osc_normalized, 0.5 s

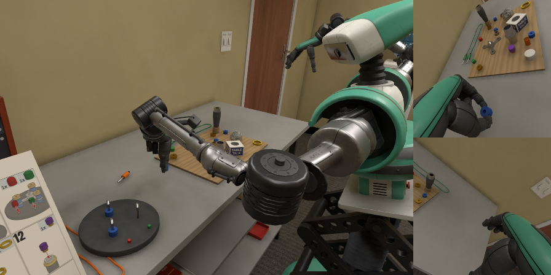R 396 -376 300, 0 0 -100, 100 0 0, 96, tips 15 -12 123, 21 106 124, 4 106 125, -13 107 122, -28 104 102. L 516 366 92, -1 -1 -100, -57 82 0, 8, tips 15 -29 124, 16 -58 126, 6 -45 63, -10 -43 56, -22 -41 51. Base. Camera 21 890 496, 51 -76 -40, -82 -57 4

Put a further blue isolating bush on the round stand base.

[0.000, 0.000, 0.000, 0.000, 0.000, 0.000, -1.00, 0.000, 0.000, 0.000, 0.000, 0.000, 0.000, 0.000, 0.000, 0.000, 0.000, 0.000, 0.000, 0.000, 0.000, 0.000, -0.193, 0.688, 0.101, 0.001, 0.001, 0.367, 1.00, 0.006, -0.003, -0.003, 0.000, 0.000, 0.000, 0.000, 0.000, 0.000, 0.000, 0.000, 0.000, 0.000, 0.000, 0.000, 0.000, 0.000, 0.000]
